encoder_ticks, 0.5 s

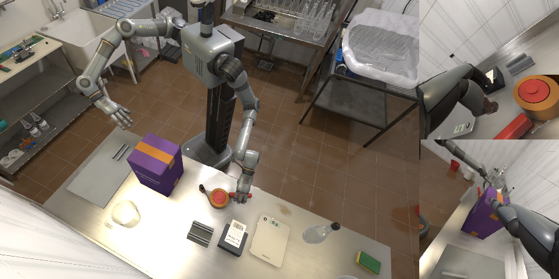R joints 101 35 -126 57 2 66 75, 617 -2 340, -3 9 -100, -28 95 10, 27, tips 58 103 74, 33 140 100, 6 153 102, -22 144 97. L joints -29 17 34 106 27 -35 5, 323 648 124, 27 17 -95, -75 -58 -32, 34, tips 17 -21 123, 26 -71 125, 6 -72 125, -15 -72 121. Torso joints 818. Base. Camera 706 819 1195, -38 -42 -83, -79 62 4
3203,2447,615,2693,2076,2793,2906,27,58,103,74,33,140,100,6,153,102,-22,144,97,1716,2239,2430,3250,2356,1655,2109,34,17,-21,123,26,-71,125,6,-72,125,-15,-72,121,818,0,0,2048

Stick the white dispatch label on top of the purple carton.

3203,2446,615,2692,2076,2794,2907,27,57,104,74,33,143,96,6,153,102,-22,145,97,1641,2440,2297,3084,2664,2079,1970,28,17,-24,123,26,-68,125,6,-69,125,-15,-69,121,818,0,0,2048
